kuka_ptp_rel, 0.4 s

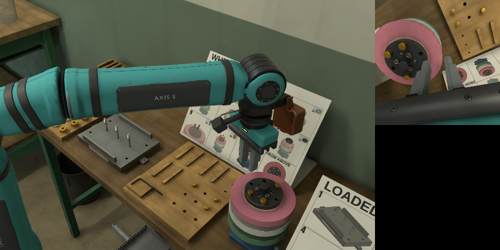R joints 53 -1 94 0 88 -21, 413 -464 1035, -1 0 -100, 52 85 -1, 24. Base. Camera -211 -608 1644, 70 34 -62, 44 -90 0

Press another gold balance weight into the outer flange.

PTP_REL {A1 -3.89, A2 -2.48, A3 11.07, A4 -0.26, A5 -8.62, A6 -4.86}
